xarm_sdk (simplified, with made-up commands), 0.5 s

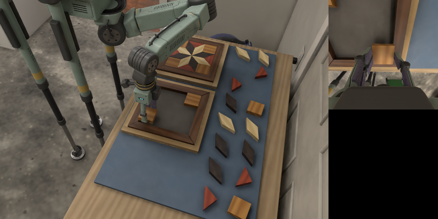R 466 -267 76, 0 0 -100, 0 -100 0, 54. Base. Camera 716 -825 878, -19 58 -79, 95 31 0
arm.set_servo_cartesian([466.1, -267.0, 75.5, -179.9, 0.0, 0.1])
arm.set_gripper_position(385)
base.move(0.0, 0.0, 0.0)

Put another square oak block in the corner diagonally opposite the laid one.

arm.set_servo_cartesian([466.0, -266.0, 67.3, -179.9, 0.0, 0.1])
arm.set_gripper_position(360)
base.move(-0.2, 0.0, 0.0)
